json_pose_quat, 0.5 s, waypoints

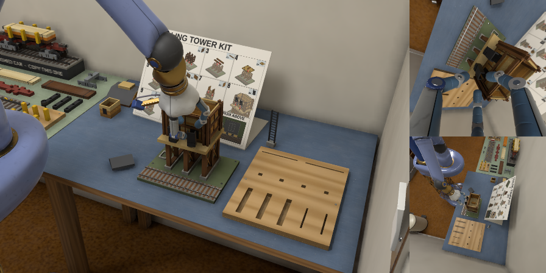R 338 -367 185, 41 2 -91, 91 4 41, 36, tips 0 -26 147, 22 13 147, -23 13 147. Base. Camera -429 -750 733, 76 33 -56, 41 -91 1
{"arm": {"position": [0.338, -0.367, 0.185], "rotation": [0.144, 0.675, 0.708, 0.151], "gripper": 0.036, "thumb": [0.000, -0.026, 0.147], "index": [0.022, 0.013, 0.147], "middle": [-0.023, 0.013, 0.147]}, "base": [0.000, 0.000, 0.000]}

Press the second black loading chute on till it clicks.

{"arm": {"position": [0.346, -0.366, 0.168], "rotation": [0.144, 0.676, 0.706, 0.151]}}
